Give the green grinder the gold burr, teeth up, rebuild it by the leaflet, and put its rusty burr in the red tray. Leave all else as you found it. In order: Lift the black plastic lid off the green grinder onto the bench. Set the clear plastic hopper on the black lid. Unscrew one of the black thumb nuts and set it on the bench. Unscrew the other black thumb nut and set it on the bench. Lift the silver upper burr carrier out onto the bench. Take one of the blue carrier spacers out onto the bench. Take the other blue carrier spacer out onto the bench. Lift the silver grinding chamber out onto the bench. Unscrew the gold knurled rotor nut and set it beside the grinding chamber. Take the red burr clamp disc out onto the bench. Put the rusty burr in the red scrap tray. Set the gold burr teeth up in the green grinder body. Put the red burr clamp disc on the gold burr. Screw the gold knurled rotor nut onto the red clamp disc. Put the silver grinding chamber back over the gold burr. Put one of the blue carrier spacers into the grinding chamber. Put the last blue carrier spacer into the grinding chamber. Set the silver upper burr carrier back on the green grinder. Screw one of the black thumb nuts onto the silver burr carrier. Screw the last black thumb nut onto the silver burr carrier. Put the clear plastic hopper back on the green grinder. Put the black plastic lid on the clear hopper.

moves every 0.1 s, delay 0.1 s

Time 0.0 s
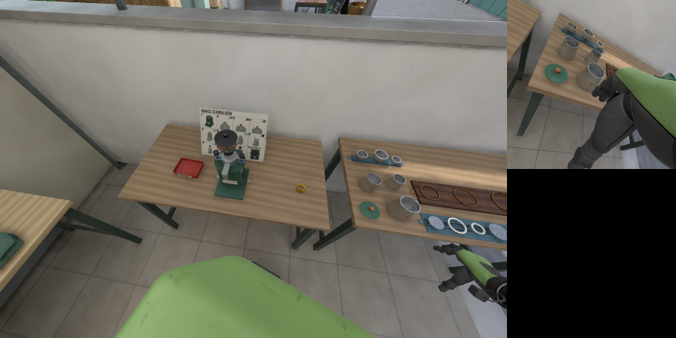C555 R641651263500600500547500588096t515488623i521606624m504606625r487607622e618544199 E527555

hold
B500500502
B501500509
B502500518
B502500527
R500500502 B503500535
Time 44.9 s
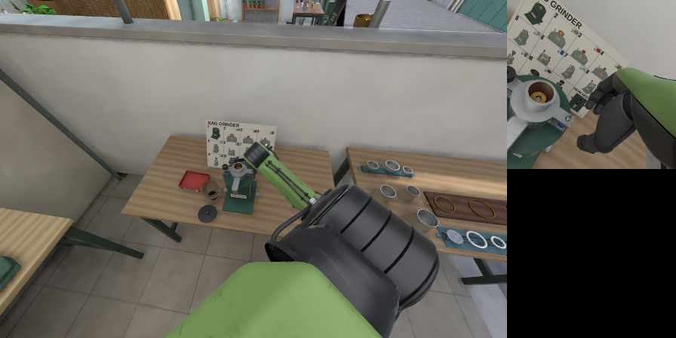C553 R494649369502600500504500600042t515518625i524575625m507575626r490540566e546627299 E460553

R450502513500480501500
R449508513500481501500
R449511513500483501500
R457515511500486501500
R468517508501489501500
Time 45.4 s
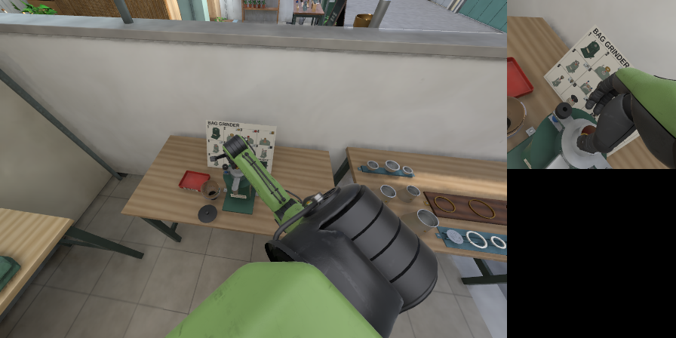C553 R469653376501600500472501596042t515518625i524575625m507575626r490540566e522628301 E460553

R482518504501494501500
R494518501500498501500
R500516499500499501500
R501512499
R500507500
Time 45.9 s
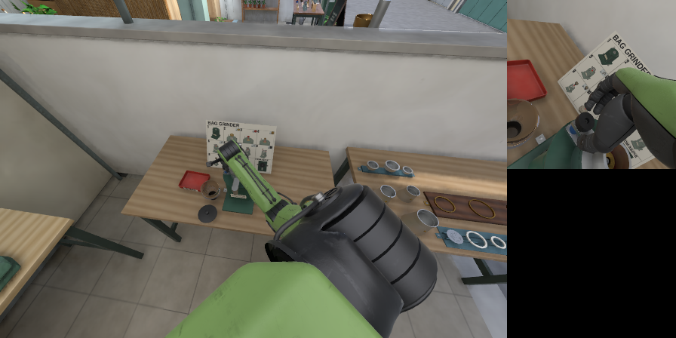C553 R464662377500600500466500594042t515518625i524575625m507575626r490540566e519629300 E460553

hold
hold
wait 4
R501500500
hold
hold
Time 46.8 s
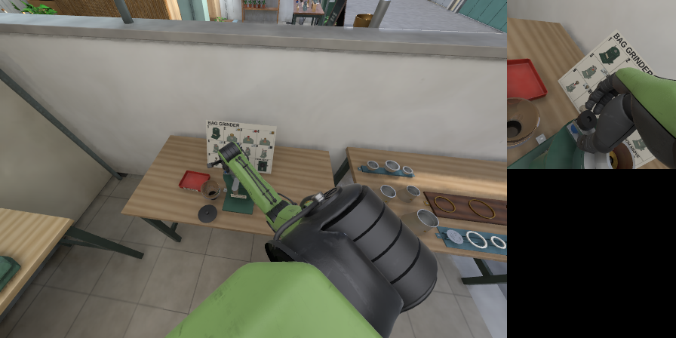C553 R464662377500600500466500594042t515518625i524575625m507575626r490540566e520629299 E460553

hold
R496500506
R494501512500500500500
R501500516500503500500
R509500517500505500500
R506499519500504500500
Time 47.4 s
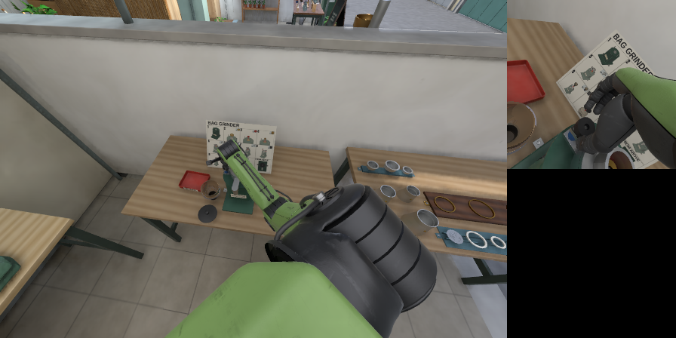C553 R464662382500600500469500595047t516514625i524575625m507575626r490540566e518627304 E460553

R497500520t499506500
R487500515500498500500t501508499
R479499507501495500500t503508499
R479498496501494501500t506507500
R482499485500494501500t508502500
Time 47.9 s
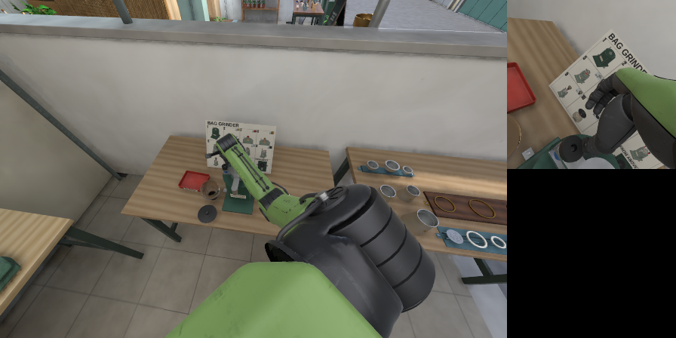C553 R459662388500600500466500594038t510522623i524575625m507575626r490540566e511623307 E460553

R493500479500496500500t507498501
R505501479t504495501
R516500487500502500500t500495501
R521500495500505500500t497494501
R520501506500506500500t494494500
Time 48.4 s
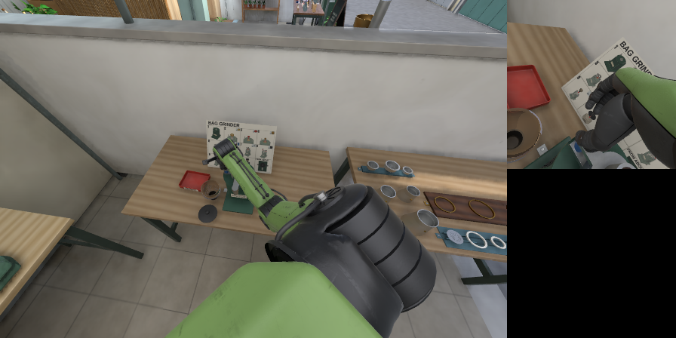C553 R460662381500600500464500593039t523521624i524575625m507575626r490540566e517627302 E460553

R516501514500506500500t491497500
R506500520500505500500t491501499
R496499521500502500500t494505499
R486499514500498500500t498505499
R480499505500495500500t501505500
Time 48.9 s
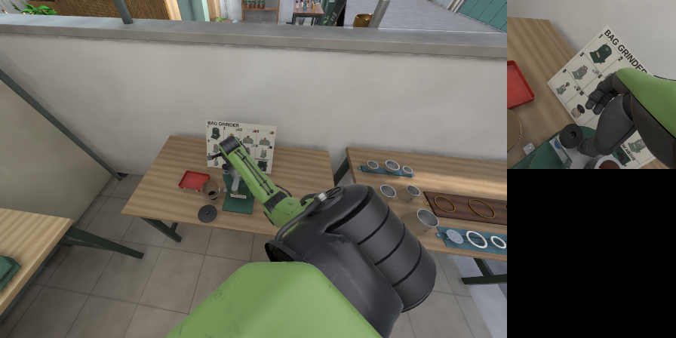C553 R463662388500600500471500596045t511516624i524575625m507575626r490540566e515624307 E460553

R480499494500494500500t504504500
R483499486500494500500t508502501
R493501480500496500500t509497502
R504502479500498500500t507493502
R515502484500502500500t504490502
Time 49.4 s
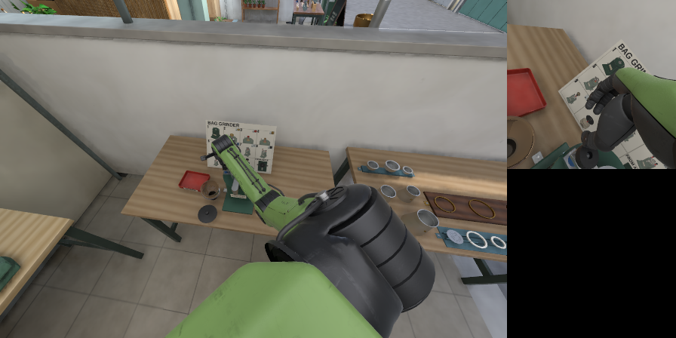C553 R456662383500600500462500592034t516526624i524575625m507575626r490540566e513626304 E460553

R523502493500505500500t500489501
R523501505500507500500t497491500
R518501513499507499500t493495500
R507501519t492500500
R497500520t493504500
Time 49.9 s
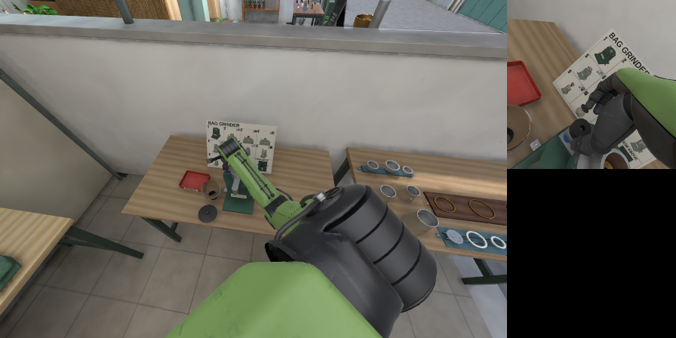C553 R464662384500600500471500596051t518510625i524575625m507575626r490540566e517626305 E460553

R487500515501498500500t496508499
R481500507501495501500t500510499
R479499496500494501500t505511500
R482499486500494500500t511508500
R492501480500496500500t513501501
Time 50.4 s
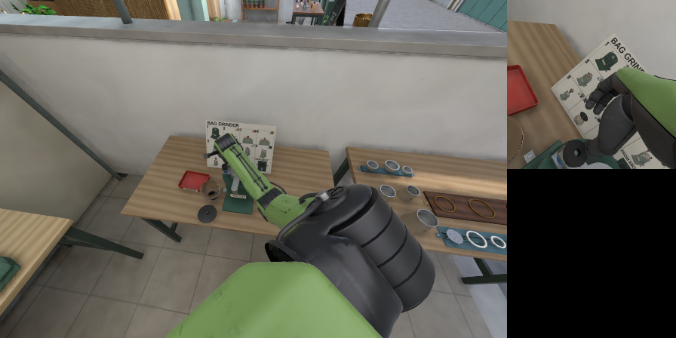C553 R456662387500600500464500593036t506524623i524575625m507575626r490540566e510624306 E460553

R504502478t511495502
R516501484500502500500t506493502
R523500495500505500500t501494501
R521501506500507500500t496495500
R516501514500507500500t491497500
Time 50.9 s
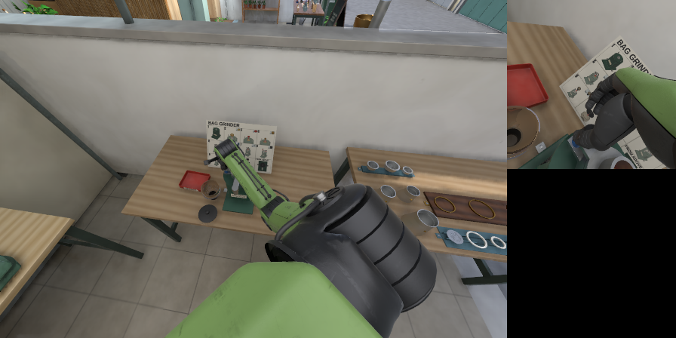C553 R462662381500600500466500594042t524518625i524575625m507575626r490540566e517627303 E460553

R507501519500505500500t490502500
R497500521t492506500
R486500516500498500500t496508499
R479499507500495500500t500509499
R479498496500494500500t504508500
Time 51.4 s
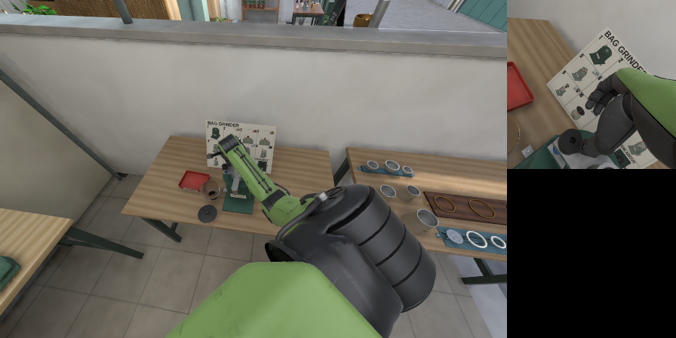C553 R461662388500600500469500595045t507516624i524575625m507575626r490540566e513624308 E460553

R482499486500493500500t508505501
R492500480500495500500t509499501
R504501479t508494501
R515501485500502500500t505490501
R521501492500505500500t501492501
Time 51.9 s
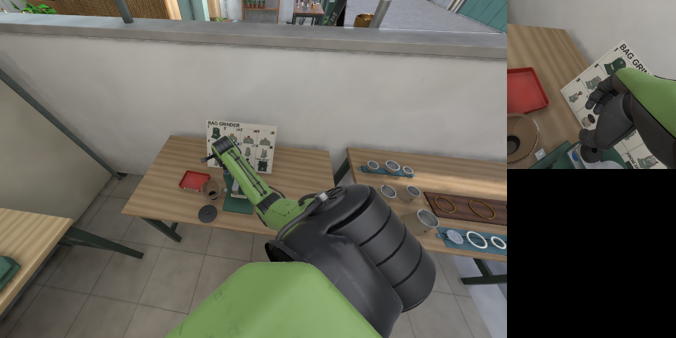C553 R458662382500600500462500593037t518524624i524575625m507575626r490540566e515627303 E460553

R517501493t497493501
R509501491t496497500
R502500493t497500500
Rt497502500
hold
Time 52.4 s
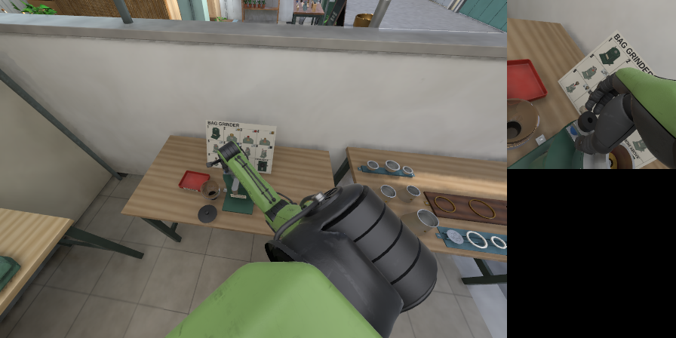C553 R463662378500600500466500594044t516516625i524575625m507575626r490540566e519629300 E460553

R500500500
R500500501
R498500506
R497500511500501500500
R503500515500503500500
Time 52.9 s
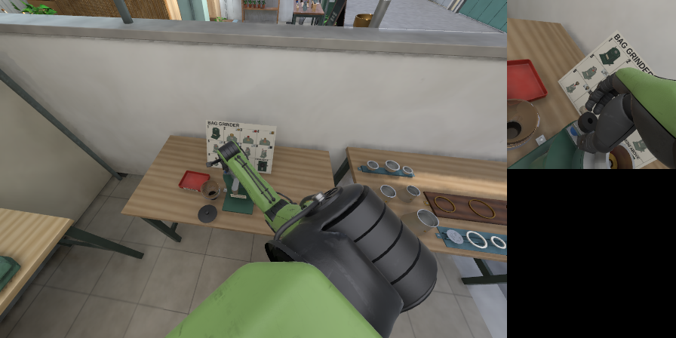C553 R463662379500600500466500594042t515518625i524575625m507575626r490540566e517628302 E460553

R509500517500505500500
R505500519500504500500
R496500519t502504500
R486500513500498501500
R481500504501495500500t503503500
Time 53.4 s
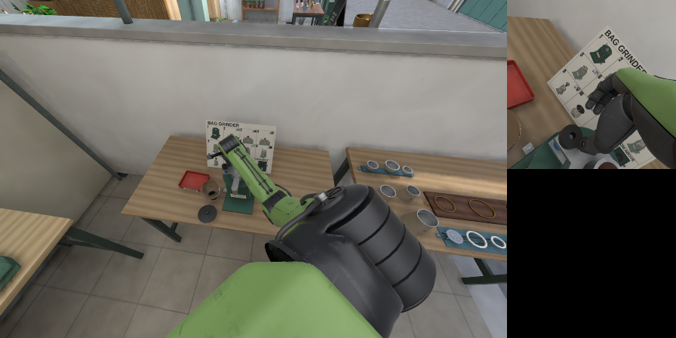C553 R463662388500600500471501596042t513518625i524575625m507575626r490540566e514624308 E460553

R481500493500494500500t504501500
R485500485500494500500
R496500481500496500500t503496500
R505500481
R514501487500502500500t499495500
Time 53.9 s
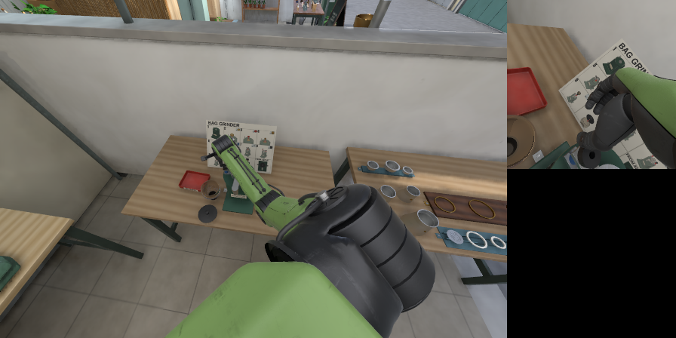C553 R457662383500600500462500593039t519522624i524575625m507575626r490540566e513626304 E460553

R518501492500504500500t497502500i500495500m500495500
R516500493t495499500i500488500m500487500
R509500491t496500500i500488500m500487500
R503500493t498499500i500487500m500488500
Rt499507499i500499499m499499498
